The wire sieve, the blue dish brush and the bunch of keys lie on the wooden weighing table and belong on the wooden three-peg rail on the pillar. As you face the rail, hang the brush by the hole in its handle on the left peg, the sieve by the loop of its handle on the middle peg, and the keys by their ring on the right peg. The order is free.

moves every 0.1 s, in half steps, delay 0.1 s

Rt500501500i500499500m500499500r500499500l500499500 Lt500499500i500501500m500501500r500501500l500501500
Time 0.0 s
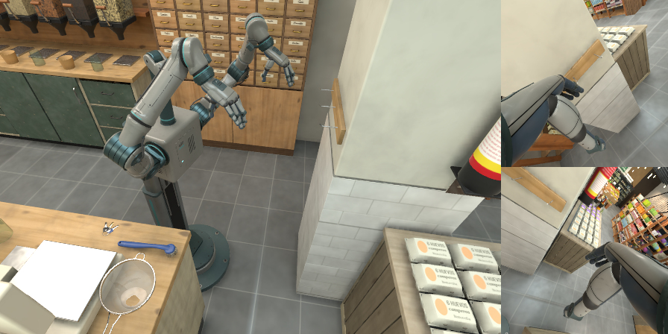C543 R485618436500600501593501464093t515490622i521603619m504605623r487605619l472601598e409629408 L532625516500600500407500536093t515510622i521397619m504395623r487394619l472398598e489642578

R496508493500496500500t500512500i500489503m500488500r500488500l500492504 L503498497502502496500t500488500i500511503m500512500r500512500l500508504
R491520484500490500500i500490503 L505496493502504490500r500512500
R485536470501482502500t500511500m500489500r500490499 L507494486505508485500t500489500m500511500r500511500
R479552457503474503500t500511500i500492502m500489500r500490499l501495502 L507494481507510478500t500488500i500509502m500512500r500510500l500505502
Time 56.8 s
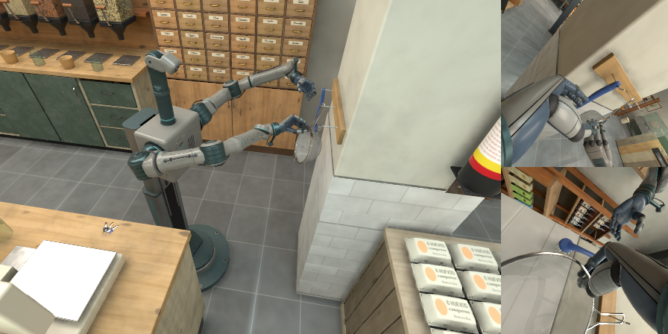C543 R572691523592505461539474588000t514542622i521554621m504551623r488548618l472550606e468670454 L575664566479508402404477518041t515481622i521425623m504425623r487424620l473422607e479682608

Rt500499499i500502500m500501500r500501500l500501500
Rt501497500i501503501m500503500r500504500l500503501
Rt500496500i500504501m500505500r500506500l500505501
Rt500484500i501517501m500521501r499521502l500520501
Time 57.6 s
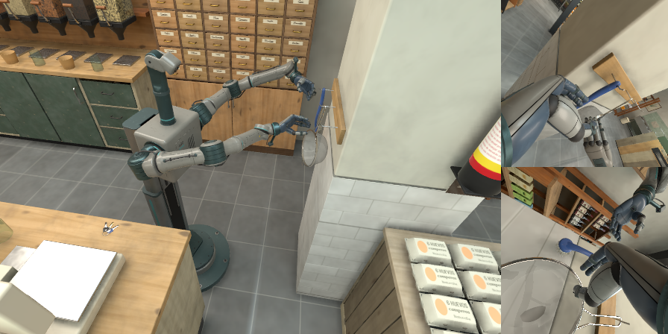C543 R572691523592505461539474588033t515524622i520573624m504571624r488568619l472572608e468670454 L575664566479508402404477518041t515481622i521425623m504425623r487424620l473422607e479682608

hold
Rr500502500l500501500
R498500501
R487498506
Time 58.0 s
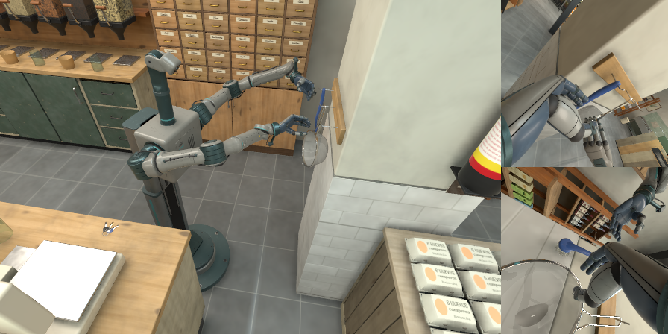C543 R572691524592505461539474588035t515522622i521573623m504573623r488573619l473575608e468670454 L575664566479508402404477518041t515481622i521425623m504425623r487424620l473422607e479682608

R472498512
R459496518
R453496519
R463496517500502500500
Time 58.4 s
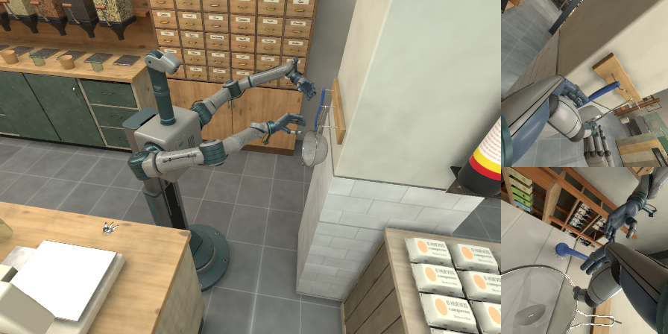C543 R566690526592505461539474588035t515522622i521573623m504573623r488573619l473575608e467668452 L575664566479508402404477518041t515481622i521425623m504425623r487424620l473422607e479682608

R474498511
R485500506
hold
hold
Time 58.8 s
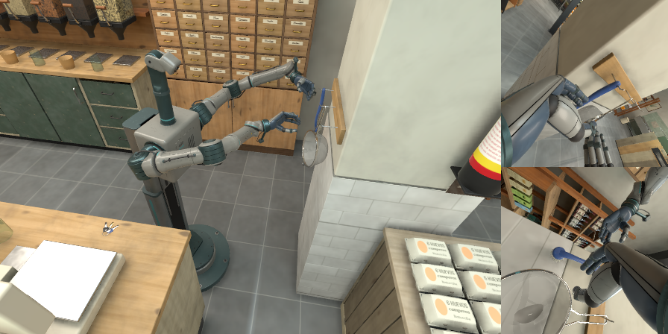C543 R561690528592505460540474588035t515522622i521573623m504573623r488573619l473575608e467668452 L575664566479508402404477518041t515481622i521425623m504425623r487424620l473422607e479682608

hold
R490492488499504502500t500488500i500512500m500512500r500512500l500511498
R480484472495510505500
R466474453492514508500t500490500m500510500
R454470440489520511500l500504499
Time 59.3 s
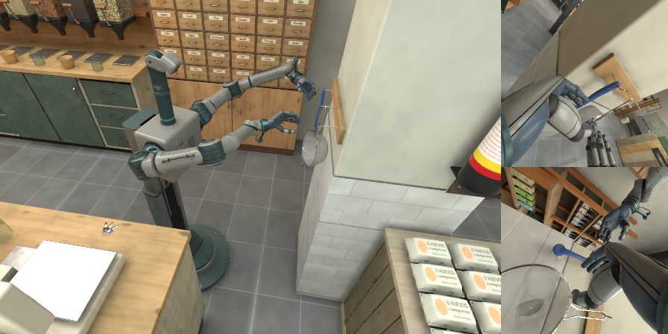C543 R559688525590506457543476587052t515514622i521582623m504582623r488582619l473583606e467666449 L575664566479508402404477518041t515481622i521425623m504425623r487424620l473422607e479682608

R443476431483524515500
R434486427480526518500r500501500l500501500e481470453
R431498426479526521500e481478455
R434512429477526523500e482478466
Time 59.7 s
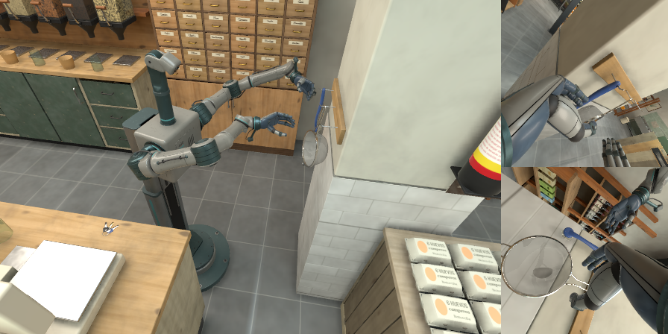C543 R546684510581509443558491581059t515510622i521584623m504585623r488585619l472587605e463658439 L575664566479508402404477518041t515481622i521425623m504425623r487424620l473422607e479682608

R439522430477526523500e486486473
R441530431477526523500
R443534429477526523500
R444536428479528522500
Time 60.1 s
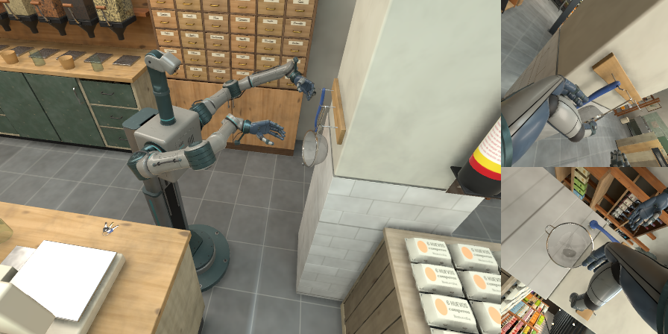C543 R532688494568510428571515569059t515510622i521584623m504585623r488586619l472587605e459654432 L575664566479508402404477518041t515481622i521425623m504425623r487424620l473422607e479682608

R446538428479528522500e490490488
R450538427479528522500e490490488
R450540427482530524500e488484493
R450538425483532521500e486480496
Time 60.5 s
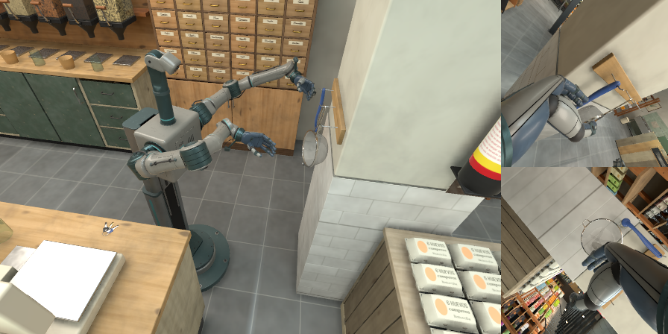C543 R520695478552507415578536551059t515510622i521584623m504585623r488586619l472587605e457651428 L575663566479508402404477518041t515481622i521425623m504425623r487424620l473422607e479682608

R449536423485532521500
R450536425485532521500
R447534423485534519500e484472509
R448530425486534518500e486476508
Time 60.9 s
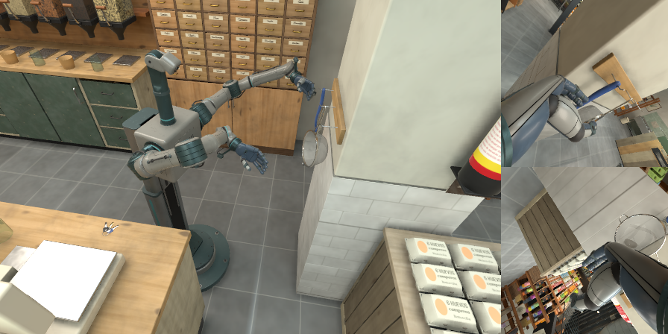C543 R509703460531502405580553527059t515510622i521584623m504585623r488586619l472587605e453646427 L575664566479508402404477518041t515481622i521425623m504425623r487424620l473422607e479682608

R448526427488536518500e486476508
R446524428488536516500e485476513
R443522429489536513500e485478515
R443520431489538513500e487480514
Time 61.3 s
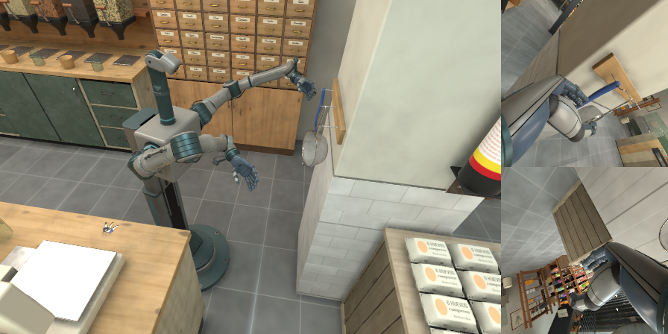C543 R496708444506495400576564501059t515510622i521584623m504585623r488586619l472587605e450641429 L575664566479508402404477518041t515481622i521425623m504425623r487424620l473422607e479682608

R442518435489538511500e492482515
R441514438490538509500e491484513
R440510440490538509500e491484513
R438510443490540509500e493488512
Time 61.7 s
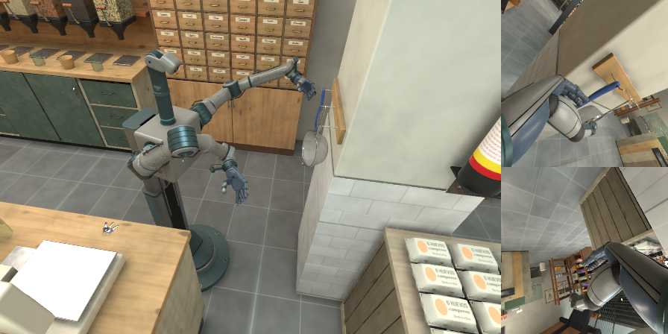C543 R483711430480486403568569476059t515510622i521584623m504585623r488586619l472587605e447637431 L575663566479508402404477518041t515481622i521425623m504425623r487424620l473422607e479682608

R440508448491540507500
R441506452491538505500
R439504455490538503500
R439502459490538503500e497494505
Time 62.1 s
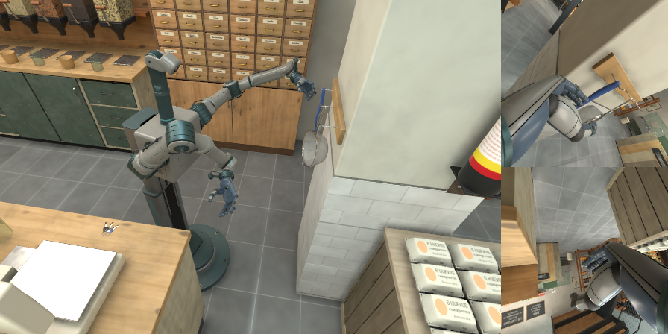C543 R468712419455477414554570453059t515510622i521584623m504585623r488586619l472587605e445635434 L575664566479508402404477518041t515481622i521425623m504425623r487424620l473422607e479682608

R440502463490540501500e497496503
R440502465490540501500e497498505
R442500471490538501500e497496505
R443498475489536499500e499496502
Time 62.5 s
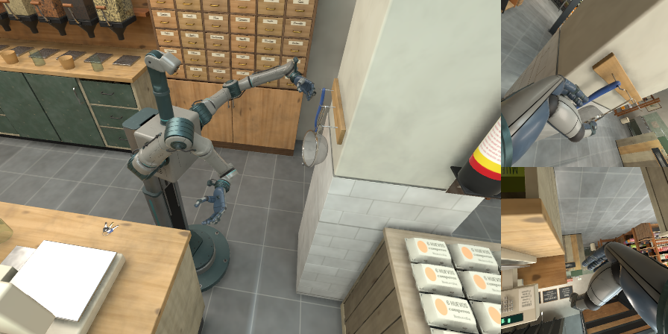C543 R454712411432471433537566435059t515510622i521584623m504585623r488586619l472587605e444634435 L575664566479508402404477518041t515481622i521425623m504425623r487424620l473422607e479682608

R443498476489538497500e499496502
R443498481489538497500e499498502 L498502499
R446498484489538497500e498498501 L492508486499504502500
R446498486489536497500e498500499 L482516472500506506500
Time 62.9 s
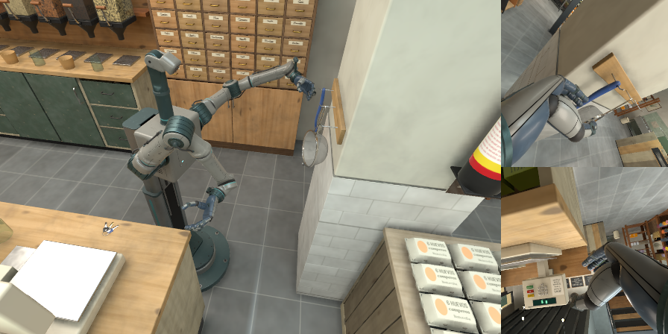C543 R441711407416468457517560422059t515510622i521584623m504585623r488586619l472587605e444633435 L575664566479508403404477518041t515481622i521425623m504425623r487424620l473422607e479682608

R449498489486536496500e499500498 L471526456499510513500
R450498493486536496500e499500498 L461532442500514516500
R453500495486536496500e499500496 L453540428499516519500
R453500497486536496500e498500494 L449544421500518521500
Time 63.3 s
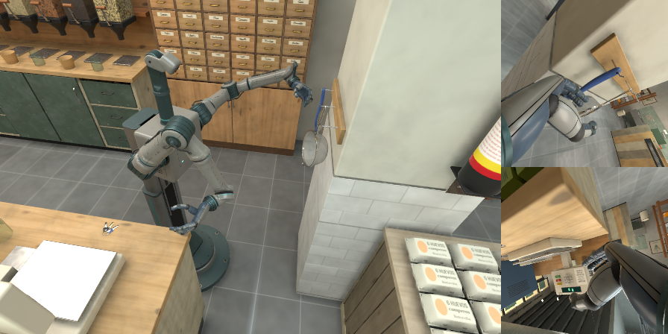C543 R430711406407468485496552415059t515510622i521584623m504585623r488586619l472587605e444633435 L569669557472506404408469525041t515481622i521425623m504425623r487424620l473422607e476685610

R454500498486536496500e498500492 L446546418500520523500
R456502500486534494500e495500491 L446546418500520523500
R459502501484534494500e495500491 L446548420502518522500
R462502505484536494500 L446548418502518520500
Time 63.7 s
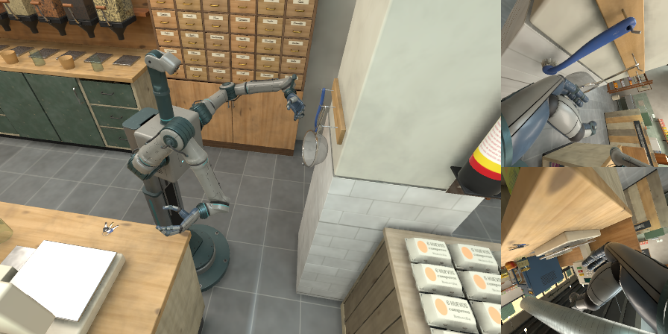C543 R420711407405472514475544414059t515510622i521584623m504585623r488586619l472587605e443633433 L557678539459499409419456537041t515481622i521425623m504425623r487424620l473422607e473688611

R464504506484534494500 L446548418502518520500
R464504504484534494500 L443548416502520522500
R464504506484534494500e491498484 L444548418502518522500
R467506507482534495500e491500482 L444548418504516522500
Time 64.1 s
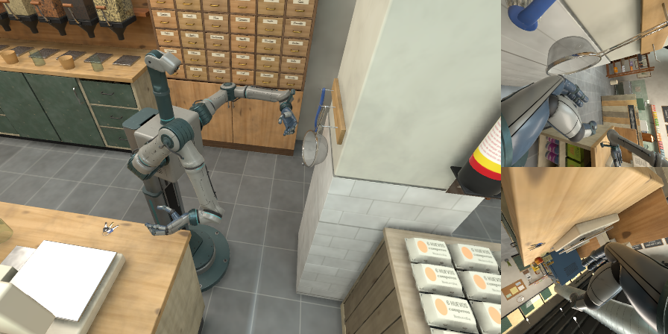C543 R411712409413480545451534419059t515510622i521584623m504585623r488586619l472587605e442633431 L543689519446491416435442548041t515481622i521425623m504425623r487424620l473422607e475687610

R469508507482534495500 L442546419503516520500
R469508509482534495500 L442548419506516521500
R471508508482534495500 L442546421508514521500
R473508508480534495500 L440548421507512519500
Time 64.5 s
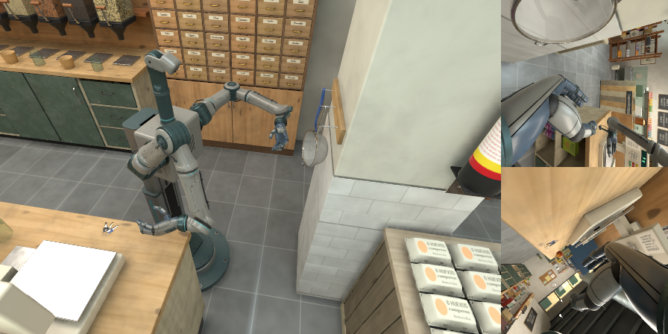C543 R406714411425490565435527429059t515510622i521584623m504585623r488586619l472587605e440633428 L532698503439485422449432553041t515481622i521425623m504425623r487424620l473422607e479685608

R474510505481532497500e487498483 L438546422507510519500e533496476
R475510507481532497500e484498480 L437546422509508518500
R475512507481532497500e482496482 L433546425514508519500
R475512507479532498500 L434542427515506517500
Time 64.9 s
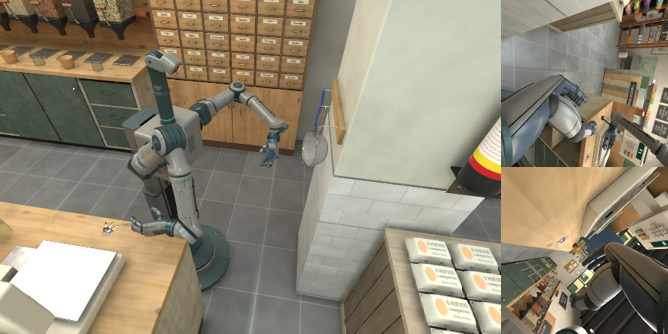C543 R400717413446505584418519446059t515510622i521584623m504585623r488586619l472587605e437632424 L517709484435480427465422552041t515481622i521425623m504425623r487424620l473422607e489683601

R476512505479532498500 L432544428515504517500
R476512505479532498500 L430542430517500516500
R476512503479532500500 L429542431519498515500
R476512503477532500500e479494485 L427540431521498515500
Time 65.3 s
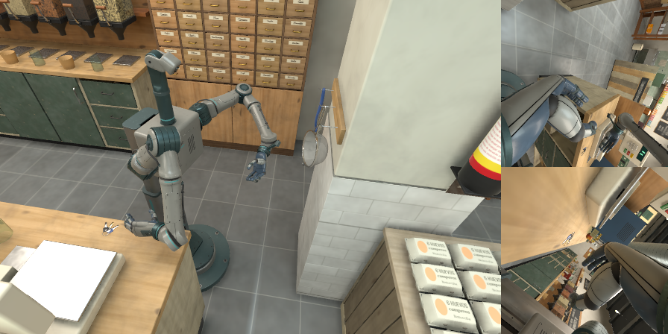C543 R397720415466518592408514463059t515510622i521584623m504585623r488586619l472587605e434631422 L504717470435480426476414545041t515481622i521425623m504425623r487424620l473422607e496682594

R476514503477532500500 L425540432523496514500
R476514503478530502500 L423540432523494514500
R473512501478530502500 L421538435525492514500e538470413
R471510500476530503500 L420538437527492513500e533460401
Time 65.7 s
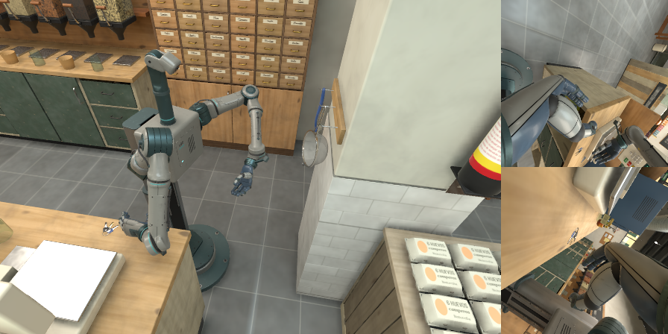C543 R392724415491535593401508487059t515510622i521584623m504585623r488586619l472587605e430630418 L486727453440485421487405528041t515481622i521425623m504425623r487424620l473422607e507675575

R471512500476530505500 L421536439527490513500e524450385
R471512500477530507500 L421534439527488513500
R468512499477530507500 L431530447524488510500
R467510501475530507500 L444526457519490507500
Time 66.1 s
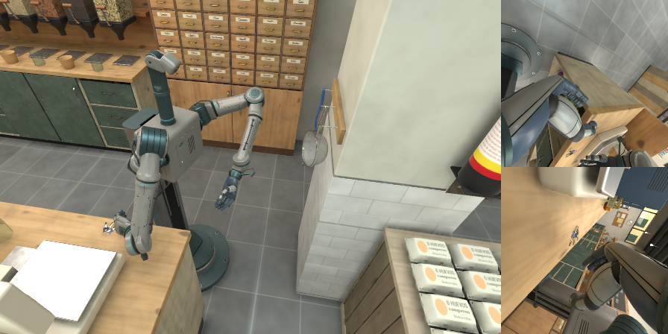C543 R387727415508549587400505507059t515510622i521584623m504585623r488586619l472587605e427630417 L471734441446493416495401512041t515481622i521425623m504425623r487424620l473422607e511668556

R464506504476528509500e481490499 L459518472514494506500
R463504502476528509500 L472510483509496504500
R467504501479524508500 L487504491
R471504502484518509500
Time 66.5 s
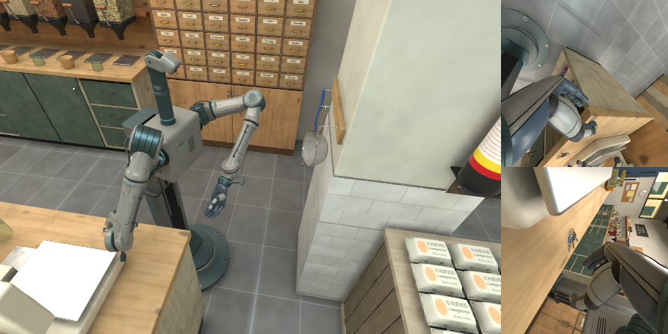C543 R380729414523565573404503528059t515510622i521584623m504585623r488586619l472587605e423628416 L462739433451500413499400501041t515481622i521425623m504425623r487424620l473422607e509662540

R480502502488514508500 L500500500501500502500
R486502502491510505500
hold
hold
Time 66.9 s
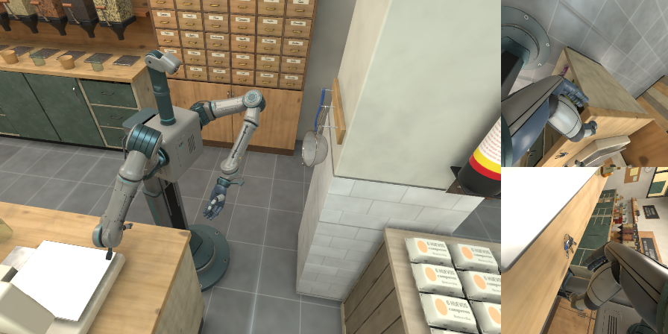C543 R375730414528572563408502539059t515510622i521584623m504585623r488586619l472587605e422628416 L462739433452500413500400500041t515481622i521425623m504425623r487424620l473422607e509662539

hold
hold
Rt500499500i500502500m500499500
Rt500495501i499506500m500489498r500494500l500499500
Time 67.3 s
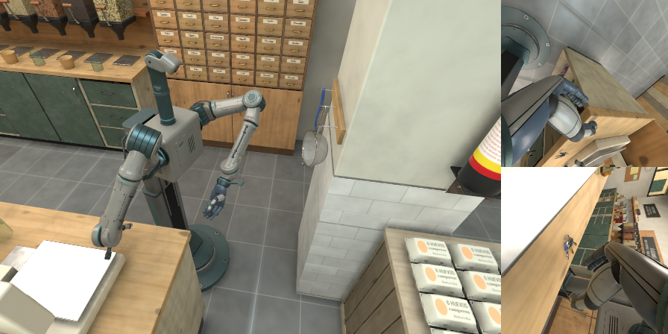C543 R375730414528573563408502539059t515510622i521584623m504585623r488586619l472587605e422628416 L462739433451500413500400500041t515481622i521425623m504425623r487424620l473422607e509662539

Rt500488501i497512498m501471489r500478495l501485502
Rt500484500i495515496m502460476r502456478l504467496
Rt500485499i496512496m502465469r503457469l507455479
Rm501482481r503472470l508462467
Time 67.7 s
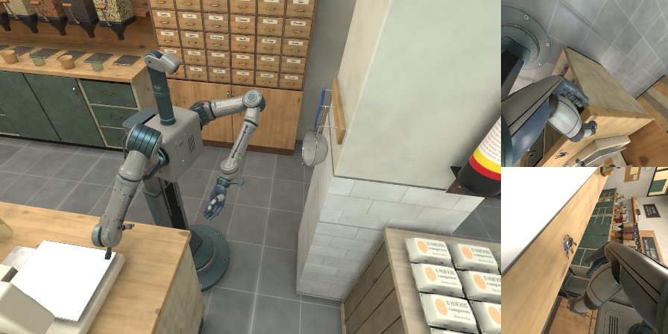C543 R375730414528573563408502539062t515499623i518596621m504557612r488561613l474570607e422628416 L462739433451500413500400500041t515481622i521425623m504425623r487424620l473422607e509662539

Rm501494492l505480471
Rm501497494l502495486
Rr500499497l501499495
R496500499497502503500t501512500i500489503r501498494l501499497
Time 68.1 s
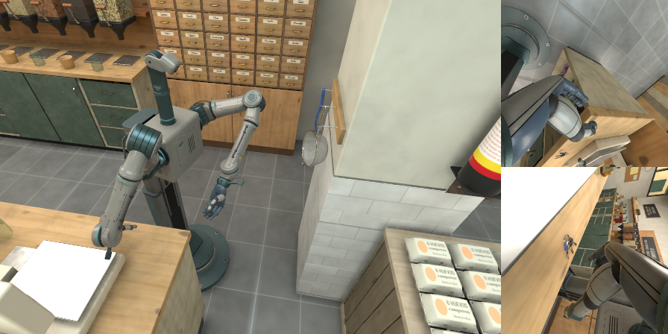C543 R375730414528573563408502539066t515490622i516603619m506538591r491533584l481533574e422628416 L462739433451500413500400500041t515481622i521425623m504425623r487424620l473422607e509662539

R486504502493506506500
R478506504491510507500t500511500i499490503
R474508505490514507500t500503500i500501500
R473508506488514510500t500509500i500493501m500499498r500500498l501500499
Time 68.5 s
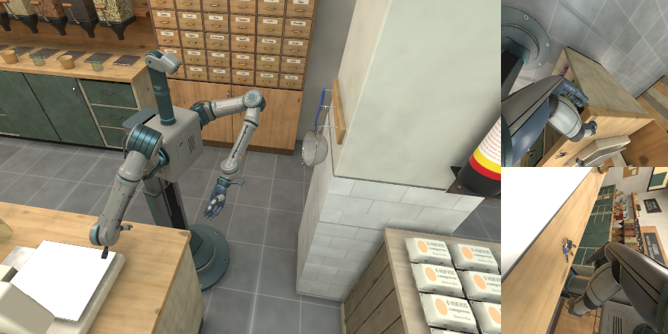C543 R372731414528576558410501543048t515501622i515592622m507536587r492531579l482532571e422628416 L462739433451500413500400500041t515481622i521425623m504425623r487424620l473422607e509662539

R472508504486514510500t500503500i500496501m500500499r500500499l500501500
R474508503486514510500t500503500l500500501
R474510505486514510500t500506500i500494501l500500501e490500493
R473510506488514510500t501518499i501483501m500499496r500499496l501499497
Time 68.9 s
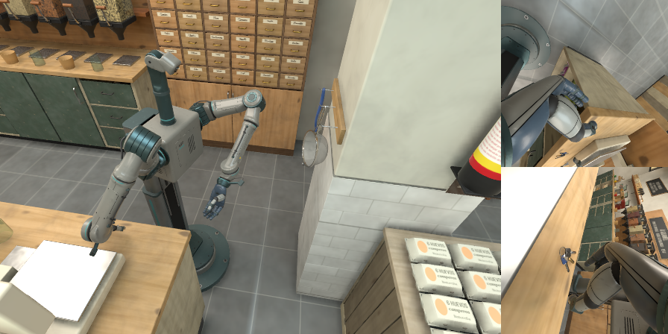C543 R366733414529583548415499553041t515506622i515588622m507536586r492531578l482532570e421629414 L462739433451500413500400500041t515481622i521425623m504425623r487424620l473422607e509662539

R472510504488514510500t500502500i500496501m499500500r499500500l501500500
R472508504486514510500t500494500i500507499r500500501
R474508505486514510500t499490500i499511499m500501502l500501502
R474510505488512510500
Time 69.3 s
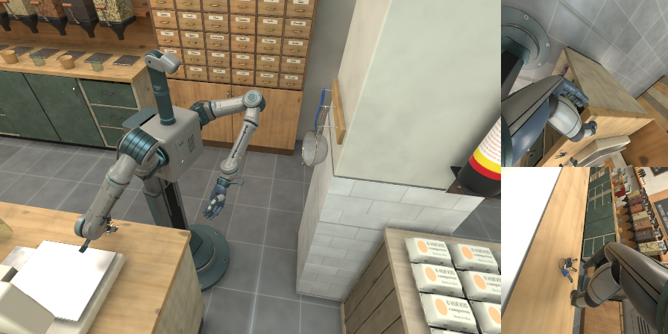C543 R360736415528589536421499562031t516512622i516582623m506536586r491531578l482532569e419629412 L462739433451500413500400500041t515481622i521425623m504425623r487424620l473422607e509662539

R476514505488512510500m500500501
R480516503490510507500
R486518502493508506500
R492520500
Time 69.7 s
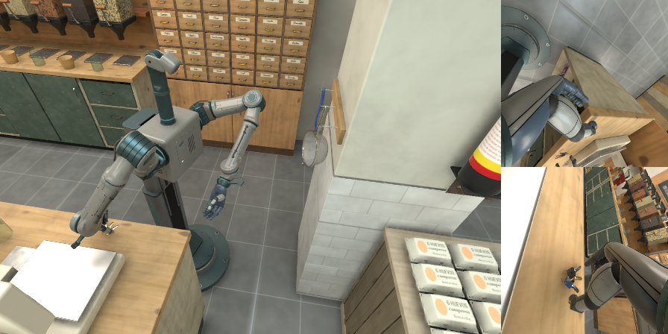C543 R355739415525593526427500569039t515507622i515588622m506536587r492531578l482532570e417630409 L462739433451500413500400500041t515481622i521425623m504425623r487424620l473422607e509662539

R496522499499502502500
R498520501498502501500
R500520500
R500516500
